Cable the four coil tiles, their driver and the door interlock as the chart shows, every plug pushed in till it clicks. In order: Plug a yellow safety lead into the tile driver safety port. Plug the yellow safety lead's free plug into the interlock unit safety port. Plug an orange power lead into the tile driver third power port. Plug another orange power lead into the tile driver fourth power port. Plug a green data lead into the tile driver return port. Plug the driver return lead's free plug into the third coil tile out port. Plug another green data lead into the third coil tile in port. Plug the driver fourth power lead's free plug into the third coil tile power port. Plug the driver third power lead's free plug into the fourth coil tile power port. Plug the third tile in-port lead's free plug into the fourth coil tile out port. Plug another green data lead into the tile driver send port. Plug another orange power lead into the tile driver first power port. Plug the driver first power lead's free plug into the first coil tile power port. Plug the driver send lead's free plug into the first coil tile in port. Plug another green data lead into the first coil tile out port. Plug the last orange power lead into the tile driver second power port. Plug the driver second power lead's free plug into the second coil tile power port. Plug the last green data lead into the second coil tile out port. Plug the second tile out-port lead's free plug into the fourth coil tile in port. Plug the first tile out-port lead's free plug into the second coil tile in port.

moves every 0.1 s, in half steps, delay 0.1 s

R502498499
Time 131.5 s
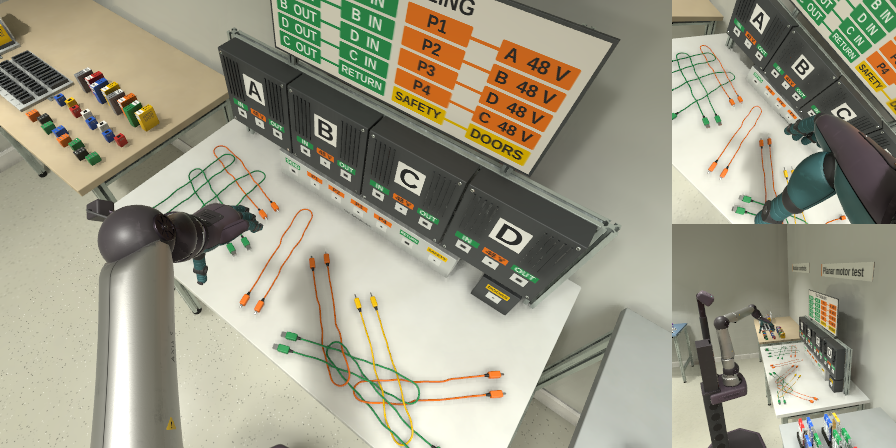C555 R454646338500600500540500592096t515488623i521606624m504606625r487607622l472604602e467601226

R502496499
R502488499e500490500
R501478498e500478500
R501464496e500464500
R501454496e500454500
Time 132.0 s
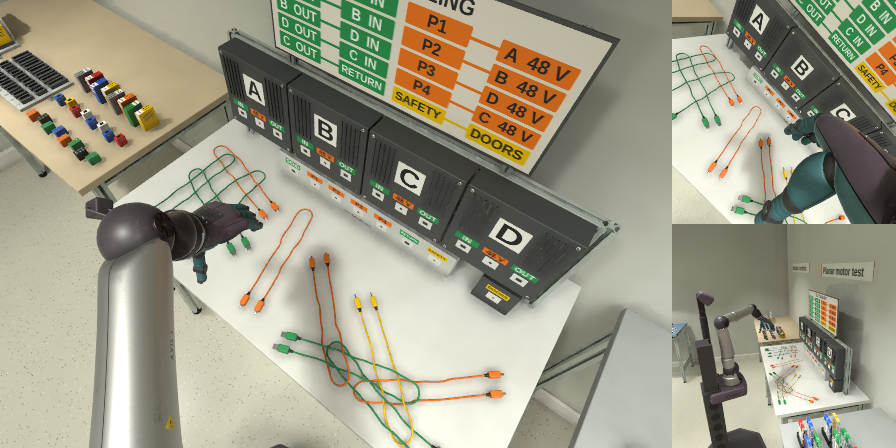C555 R454644339500600500540500592096t515488623i521606624m504606625r487607622l472604602e467598226

R503442497e500448500
R502434499e500444500
R502432499e500442500
R501436498e500442500
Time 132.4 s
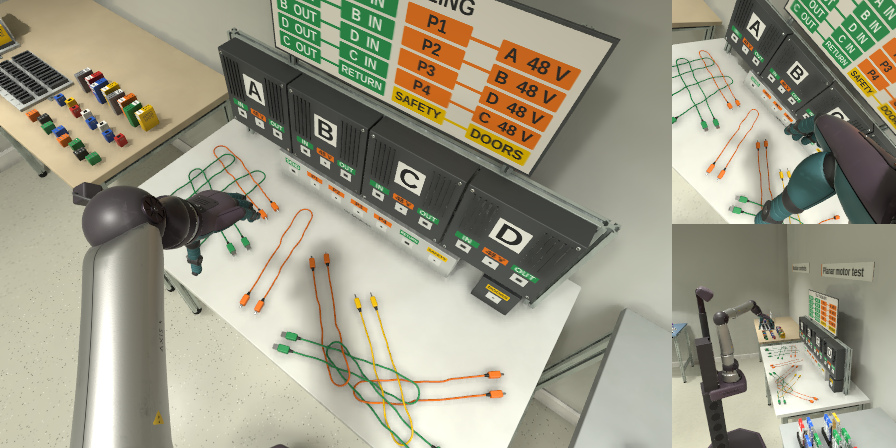C555 R454635339500600500540500592096t515488623i521606624m504606625r487607622l472604602e467590226

R501440498e500442500
R501440496e500442500
R503440497e500442500
R503442497e500442500
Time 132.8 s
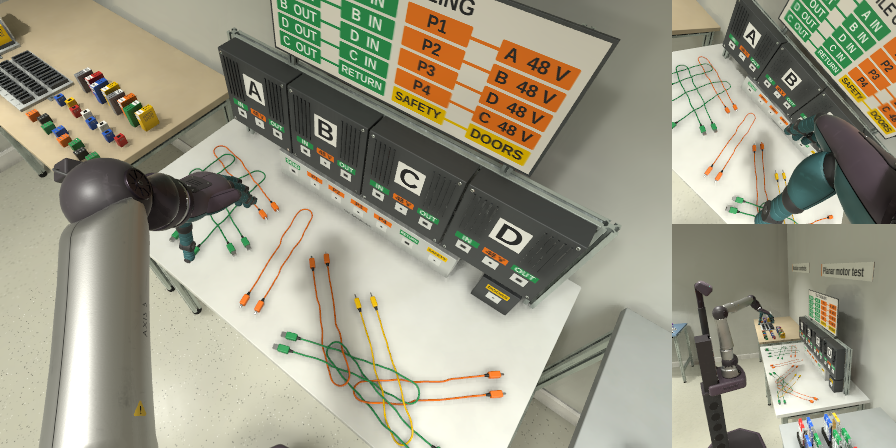C555 R454625339500600500540500592096t515488623i521606624m504606625r487607622l472604602e467580226

R502442499e500442500
R501440498e500442500
R501442498e500442500
R502442499e500442500
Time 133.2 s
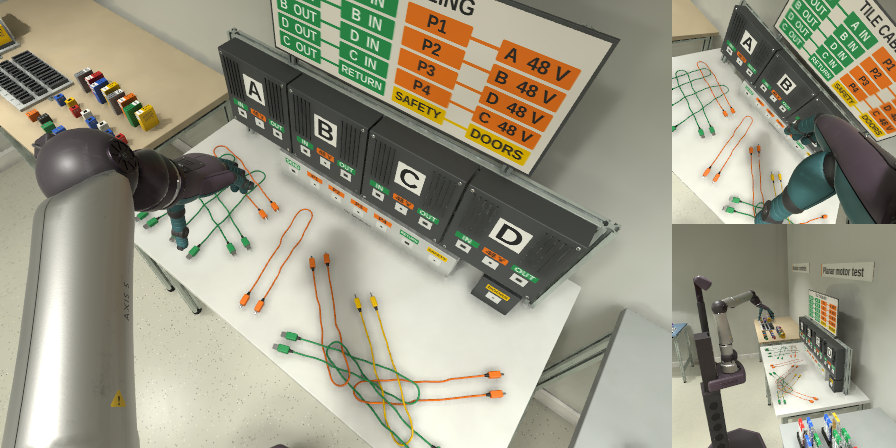C555 R454616339500600500540500592096t515488623i521606624m504606625r487607622l472604602e467571226

R503442497e500442500
R503440497e500442500
R501440496e500442500
R501442498e500442500
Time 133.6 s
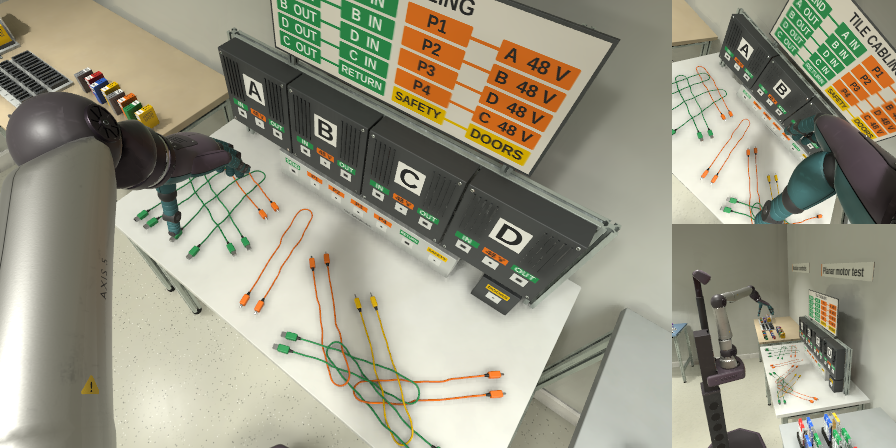C555 R454607338500600500540500592096t515488623i521606624m504606625r487607622l472604602e467562226

R502442499e500442500
R502442499e500442500
R503442497e500442500
R503442497e500442500
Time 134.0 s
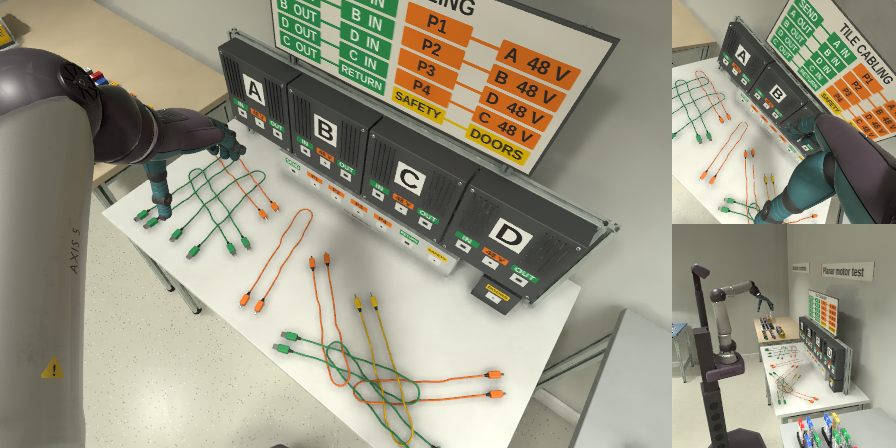C555 R454598339500600500540500592096t515488623i521606624m504606625r487607622l472604602e467553226

R501444496e501442498
R501450498e501442498
R502460499e501450498
R502474499e500464500
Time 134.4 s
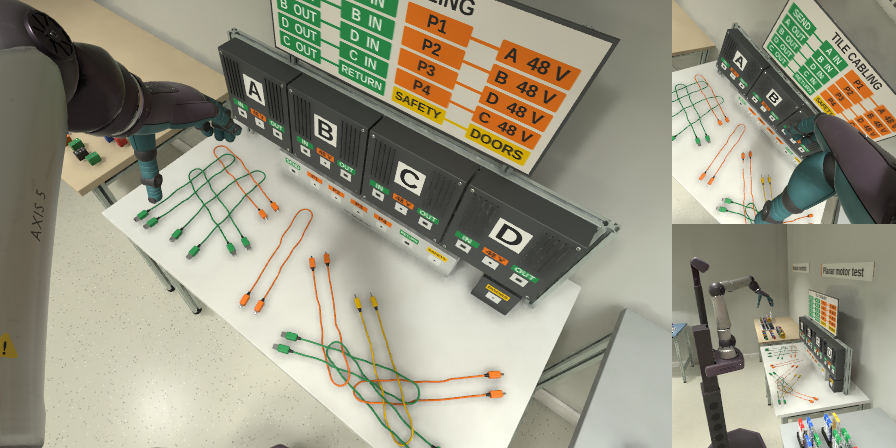C555 R454589339500600500540500592096t515488623i521606624m504606625r487607622l472604602e467544226

hold
hold
hold
hold
